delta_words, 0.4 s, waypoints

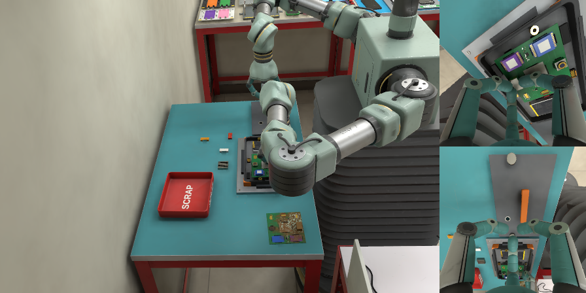R 89 730 1174, 0 100 0, 84 0 -55, 17, tips 0 -16 133, 14 9 133, -14 9 132. L 115 792 899, 5 100 0, -100 5 7, 9, tips 0 19 132, 5 -6 131, -7 -6 132. Base. Camera 825, -5 62 78, 100 9 0

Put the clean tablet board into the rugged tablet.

R right 0 close 1t500500500i501500500m500500500 L down 12 tipaway 0 close 9t500488492i493508493m506510494 B500500500
